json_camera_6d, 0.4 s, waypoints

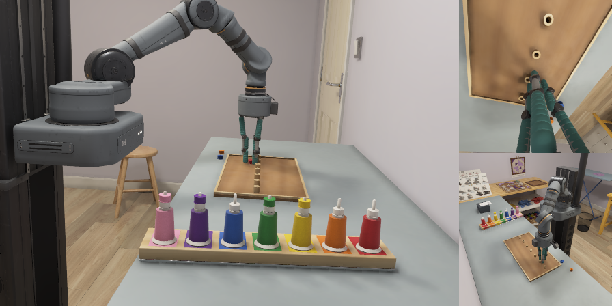R 70 18 1356, -4 97 22, -55 17 -82, 22. Base. Camera 335, 5 -97 -22
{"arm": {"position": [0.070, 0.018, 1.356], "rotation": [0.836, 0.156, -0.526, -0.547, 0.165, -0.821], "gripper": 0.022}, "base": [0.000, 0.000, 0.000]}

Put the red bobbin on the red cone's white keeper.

{"arm": {"position": [0.070, 0.018, 1.355], "rotation": [0.836, 0.156, -0.526, -0.548, 0.167, -0.820], "gripper": 0.013}, "base": [0.000, 0.000, 0.000]}
